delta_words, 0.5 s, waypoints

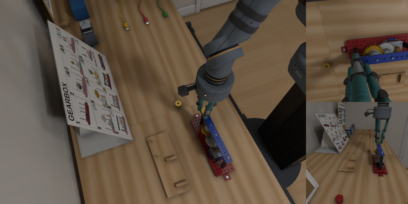R 139 752 386, -1 100 0, 83 0 -56, 24. Base. Camera 868, -4 87 49, 100 5 0

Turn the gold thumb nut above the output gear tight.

R cw 11 tipright 1 open 11 B500500500
